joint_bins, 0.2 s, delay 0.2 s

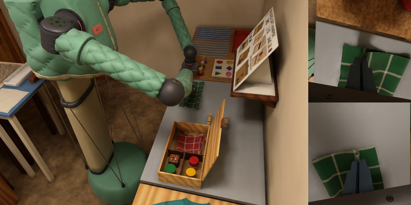R joints 69 9 -115 96 67 -66 5, 546 161 48, -5 -1 -100, -100 -1 5, 2. L joints 59 67 -104 112 -120 58 -35, 532 413 47, -3 0 -100, 100 0 -3, 2. Torso joints 934. Base. Camera 801 -1072 1129, -27 71 -65, 96 28 -10

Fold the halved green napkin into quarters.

125 127 127 125 125 130 128 10 125 126 128 125 126 125 130 5 128 128 128 128
